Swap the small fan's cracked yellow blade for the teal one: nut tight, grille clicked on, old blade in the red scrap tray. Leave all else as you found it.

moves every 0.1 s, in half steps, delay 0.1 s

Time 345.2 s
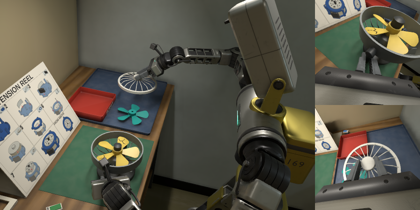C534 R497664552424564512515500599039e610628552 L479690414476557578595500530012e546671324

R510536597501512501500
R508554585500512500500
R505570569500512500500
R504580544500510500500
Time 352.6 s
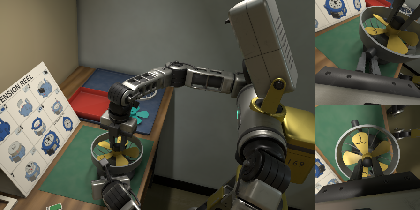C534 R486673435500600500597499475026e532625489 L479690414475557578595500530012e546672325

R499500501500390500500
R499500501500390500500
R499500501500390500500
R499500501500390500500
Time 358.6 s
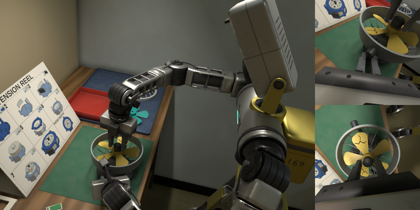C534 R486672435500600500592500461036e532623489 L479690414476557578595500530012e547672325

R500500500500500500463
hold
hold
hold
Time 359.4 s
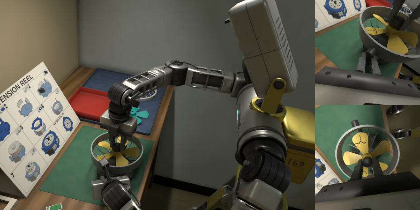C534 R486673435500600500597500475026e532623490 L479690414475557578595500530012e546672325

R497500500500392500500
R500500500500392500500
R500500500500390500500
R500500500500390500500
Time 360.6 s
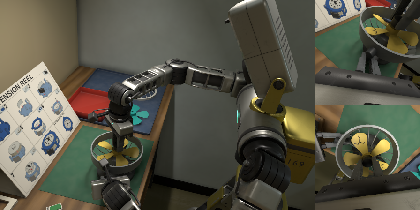C534 R486672434500600500439500579026e532622489 L479690414475557578595500530012e546672325

R499500501500392500500
R499500501500392500500
R499500501500390500500
R499500501500390500500
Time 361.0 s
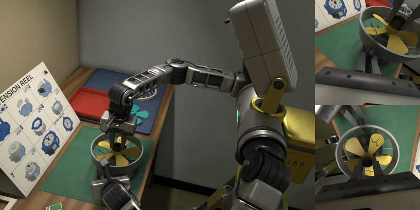C534 R486672434500600500400500508026e532622490 L479690414475557578595500530012e546672325

R499500501500392500500
R499500501500392500500
R499500501500392500500
R499498501500392500500
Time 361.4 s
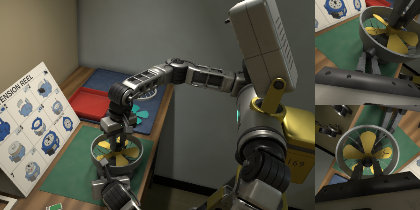C534 R486672434500600500427500432026e532621490 L479690414475557578595500530012e546672325

R499498501500390500500
R499496501500390500500
R497496500500392500500
R497496500500392500500
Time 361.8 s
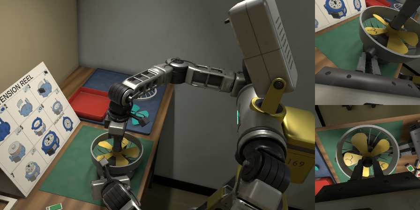C534 R486672435500600500502500400026e532621490 L479690414475557578595500530012e547672325

R497494500500398500500
R497494500500436500500
hold
hold
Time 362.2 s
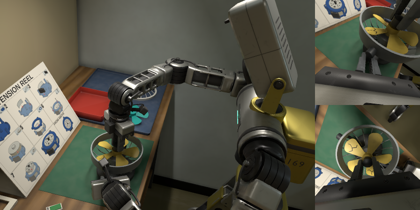C534 R486672435500600500564500424026e532621490 L479690414476557578595499530012e547672325

hold
R499496501500546500510
R499496501500594500500
R499498499500610500500
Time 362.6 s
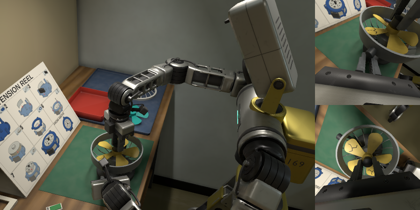C534 R486672435500600500555500416036e532621490 L479690414476557578595500530012e547672325

R500500497500608500500
R501500499500608500500
R501500499500608500500e499510499
R500502500500608500500
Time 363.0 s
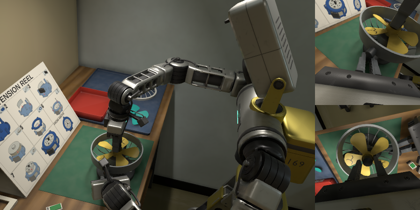C534 R486672435500600500485500401036e532621490 L479690414476557578595500530012e547672325

R499502499500608500500
R499502499500610500500
R500502500500610500500
R500502500500608500500
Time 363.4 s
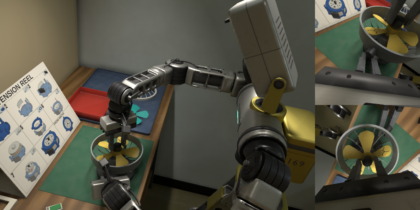C534 R486672435500600500411500454036e532622489 L479690414476557578595500530012e547672325

R500500500500608500500
R499500499500608500500
R500500500500608500500
R500500500500608500500
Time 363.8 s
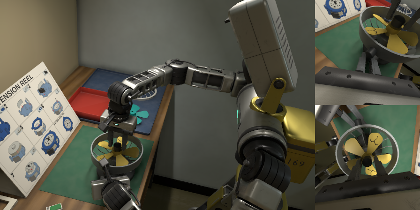C534 R486672435500600500406500534036e532622489 L479690414475557578595500530012e547672325

R500500500500608500500
R499502499500610500500
R499502499500610500500
R500500500501608499500
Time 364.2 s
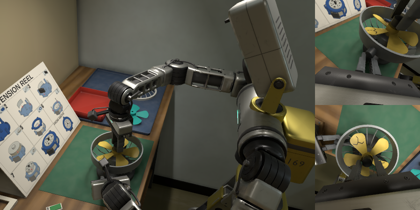C534 R486672435500600500462500593036e532623490 L479690414475557578595500530012e547672325

R500500500501608499500
R500500500501608501500
R500500500501608501500
R500502500500610500500
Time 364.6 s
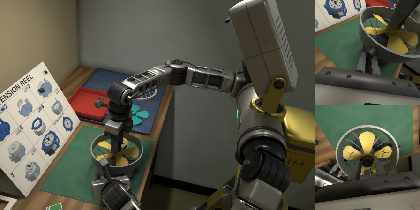C534 R486672435500600500543500590036e532623489 L479690414475557578595500530012e547672325

R499502499500610500500
R499500499500608500500
R500500500500608500500
R500500500500608500500
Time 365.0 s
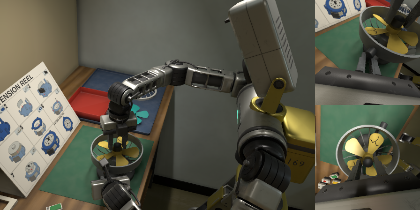C534 R486672435500600500596500529036e532623489 L479690414475557578595500530012e547672325

R500500500500602500500
R500502500500562500500
R500502500500520500500
hold
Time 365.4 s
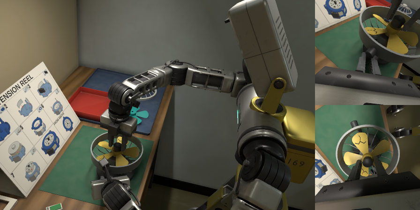C534 R486672435500600500593500462036e532623490 L479690414475557578595500530012e547672325

R499500499500500500464
hold
hold
hold
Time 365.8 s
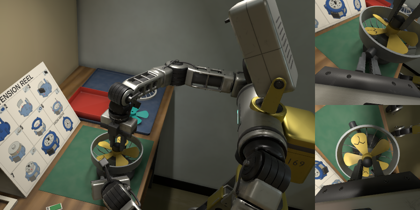C534 R486672435500600500592500461027e532623489 L479690414475557578595500530012e547672325

R497500500500492500500
R497500500500454500500
R497500500500412500500
R497500500500394500500
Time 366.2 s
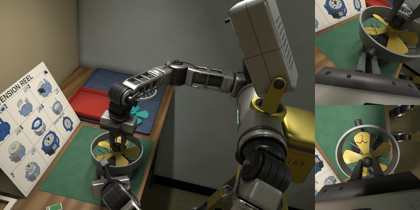C534 R486672435500600500599500484027e532623489 L479690414475557578595500530012e547672325

R499500499500392500500
R500500500500392500500
R500500500500390500500
R500500500501390499500
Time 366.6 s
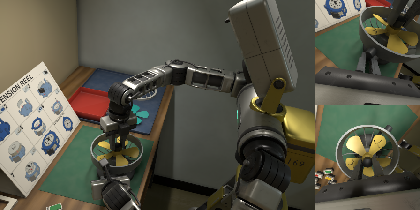C534 R486672435500600500578500562027e532623490 L479690414475557578595500530012e547672325

R500500500501392499500
R500500500500392500500
R500500500500390500500
R500500500501390499500
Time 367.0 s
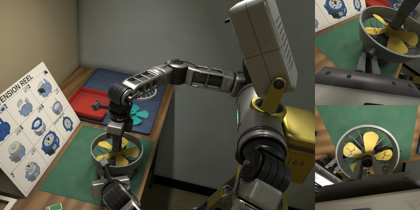C534 R486672434500600500507500600027e532622490 L479690414475557578595500530012e547672325

R499500501500392500500
R499500501500392500500
R499500501500390500500
R499500501500390500500
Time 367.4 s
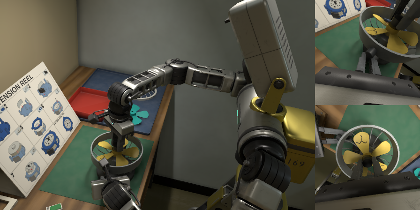C534 R486672434500600500439500579027e532622489 L479690414475557578595500530012e547672325

R499500501500392500500
R499500501500392500500
R499500501500392500500
R499500501500392500500
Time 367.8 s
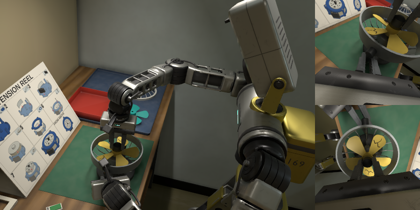C534 R486672434500600500400500497027e532621489 L479690414475557578595500530012e547672325

R499500501500390500500
R499498501500390500500
R499498501500392500500
R499498501500392500500
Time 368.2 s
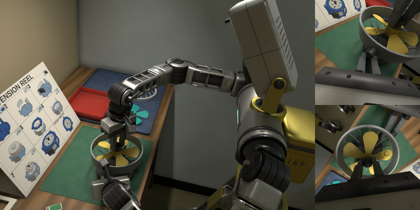C534 R486672434500600500435500424027e532621489 L479690414475557578595500530012e547672325

R499496501500392500500
R499496501500390500500
R497496500500390500500
R497494500500392500500
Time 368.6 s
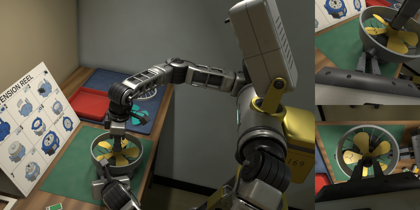C534 R486672435500600500513500401027e532621490 L479690414475557578595500530012e547672325

R497494500500400500500
R499494501500438500500
R499494501500478500500
hold
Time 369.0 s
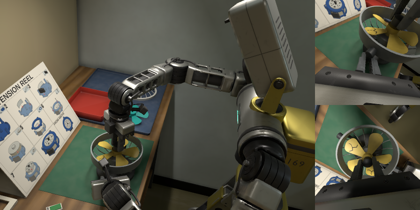C534 R486672435500600500565500424027e532621490 L479690414475557578595500530012e547672325

hold
R497494500500548500510
R497494500500594500509
R501498499500608500500
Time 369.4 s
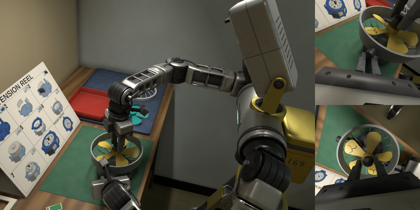C534 R486671435500600500546500411037e532621490 L479690414475557578595500530012e547672325

R501502499500608500500
R500502500500608500500
R500502500500608500500e500508500
R500500500500608500500
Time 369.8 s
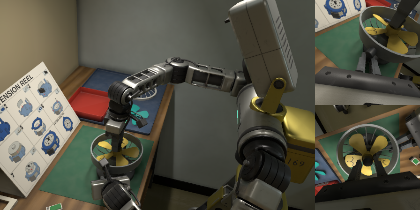C534 R486671435500600500465500406036e532620490 L479690414475557578595500530012e547672325

R499500499500610500500
R499500499500610500500
R501502499500608500500
R500502500500608500500
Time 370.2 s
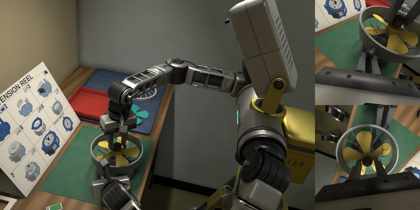C534 R486671435500600500407500463036e532621489 L479690414475557578595500530012e547672325

R500500500500608500500
R500500500500608500500
R499500499500610500500
R499502499500610500500
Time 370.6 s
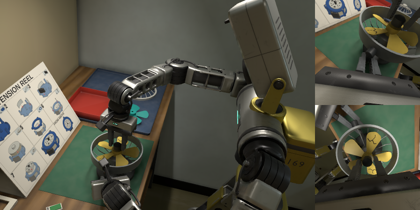C534 R486672435501600500410500543036e532621489 L479690414475557578595500530012e547672325

R500502500500608500500
R500500500501608501500
R500500500501608501500
R500500500500608500500
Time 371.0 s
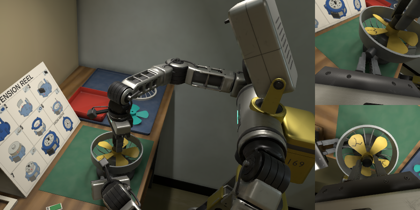C534 R486672435500600500472500596036e532621489 L479690414475557578595500530012e547672325

R499502501500610500500
R499502499500610500500
R499500499500608500500
R500500500500608500500e499508499
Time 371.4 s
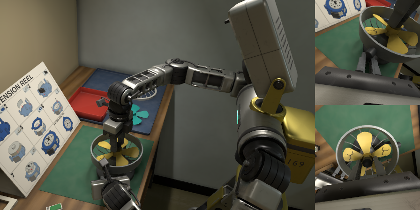C534 R486672435500600500543500590036e532622489 L479690414475557578595500530012e547672325

R500500500500608500500
R500502500500608500500
R500502500501610499500
R500502500501610499500
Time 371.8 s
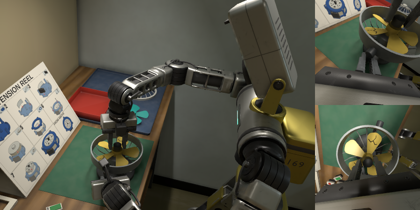C534 R486672435500600500598500519036e532623490 L479690414475557578595500530012e546672325

R500500500500600500500
R500500500500562500500
R500500500500522500500
hold
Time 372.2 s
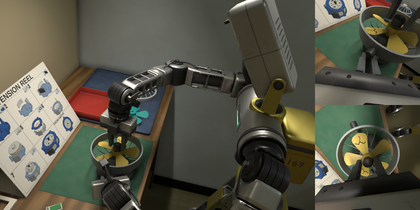C534 R486672435500600500593500462036e532623489 L479690414475557578595500530012e546672325

R499500499500500500464
hold
hold
hold
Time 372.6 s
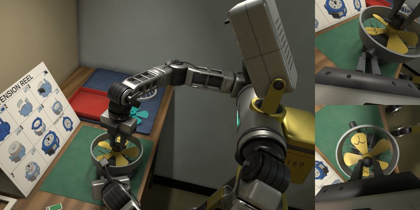C534 R486672435500600500592500461026e532623489 L479690414475557578595500530012e546672325

R499500501500492500500
R499500501500454500500
R499500501500412500500
R499500501500394500500
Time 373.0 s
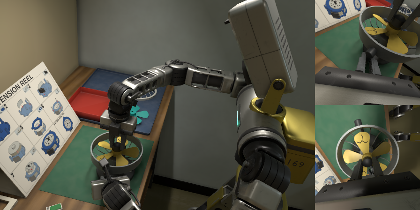C534 R486672435500600500599500484026e532623489 L479690414475557578595500530012e546672325

R499500501500392500500
R499500501500392500500
R499500501500392500500
R499500501500390500500
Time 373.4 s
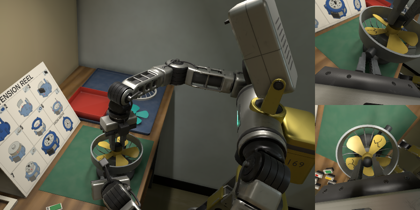C534 R486672435500600500578500562026e532622489 L479690414475557578595500530012e546672325

R499500501500390500500
R499500501500392500500
R499500501500392500500
R499500501500392500500
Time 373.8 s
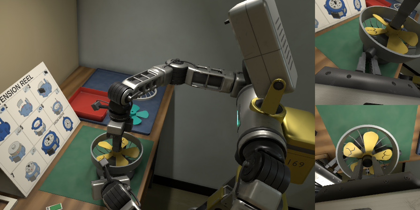C534 R486672434500600500507500600026e532622489 L479690414475557578595500530012e546672325

R499500501500390500500
R499500501500390500500
R499500501500392500500
R499500501500392500500
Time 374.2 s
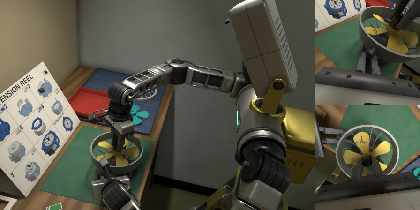C534 R486672434500600500430500572026e532622490 L479690414475557578595500530012e546672325

R499500501500392500500
R499500501500392500500
R499500501500390500500
R499500501501390499500
